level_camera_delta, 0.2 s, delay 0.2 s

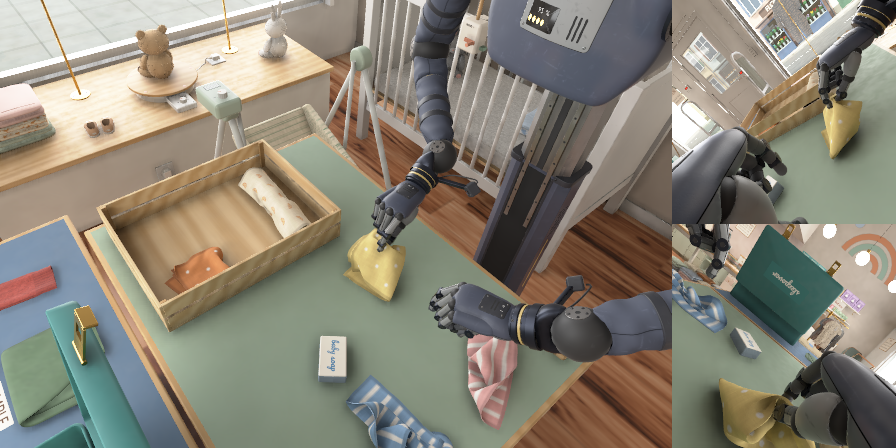R 130 736 645, -32 87 -37, -57 -49 -66, 0, tips 16 53 123, 15 68 125, 6 45 63, -10 43 56, -22 42 51. L 216 686 435, -31 93 21, 76 38 -54, 30, tips 15 -16 124, 15 -78 125, 7 -44 75, -10 -40 66, -22 -40 59. Base. Camera 1604, 2 72 69, 100 -3 0

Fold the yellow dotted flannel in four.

R516520515515500487501t501515494i503482495m500499500r500500500l500500500 L500500500500500500501t500500500m500500500l500500500 B500500500
